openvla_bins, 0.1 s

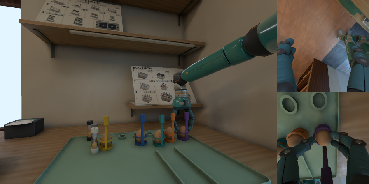R 212 169 555, 2 100 -6, 98 -1 18, 36, tips 0 -27 145, 12 26 147, -12 26 146. L -429 -12 -330, 0 100 0, 70 0 72, 126, tips 0 75 145, 12 -74 147, -12 -74 147. Base. Head -46 0. Camera 230, 0 -100 0

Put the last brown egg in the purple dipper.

128 128 128 128 128 128 83 128 127 128 128 128 128 128 128 128 128 128 128 128 128 128 255 128 128 128 128 128 128 128 128 128 128 128 128 128 128
